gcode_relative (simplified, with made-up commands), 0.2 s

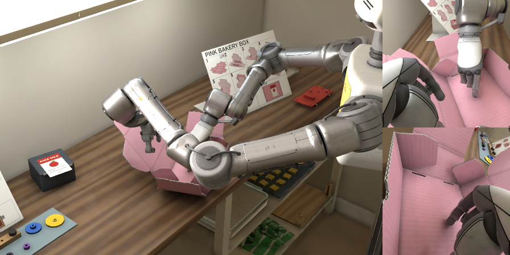R 573 -36 18, 0 0 -100, 50 87 0, 47, tips 12 8 134, 16 95 135, 7 47 79, -11 44 70. L 676 112 166, -33 0 -94, -6 100 2, 30, tips 14 -18 123, 16 -83 124, 7 -47 80, -10 -44 71. Base. Camera 223 1409 1063, 22 -83 -52, -96 -26 2

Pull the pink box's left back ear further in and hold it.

T1 G91 G1 X0.0 Y0.0 Z0.0 A0.0 B0.0 C0.0 S51.4
T2 G91 G1 X0.0 Y0.0 Z0.0 A0.0 B0.0 C0.0 S38.1
T2 M100 (thumb) -2.4 7.2 7.0
T2 M100 (index) 1.5 -11.1 8.1
T2 M100 (middle) -0.5 -3.0 17.5
T2 M100 (ring) -0.5 1.5 11.9
